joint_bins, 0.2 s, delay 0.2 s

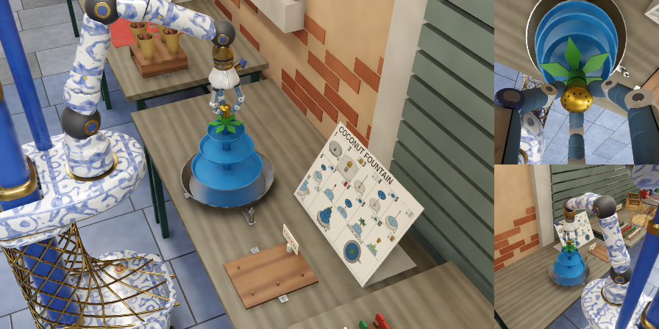R joints -24 18 -39 101 12 66 74, 483 -64 1062, 0 0 -100, -4 -100 0, 29, tips 0 -22 146, 20 11 146, -20 11 146. Torso joints 541. Base. Camera -23 -1359 2046, 31 69 -66, 91 -41 0

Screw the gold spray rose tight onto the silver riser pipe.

117 133 113 127 136 130 209 26 128 128 128 128 128 128 128 128 128 128 128 128 128
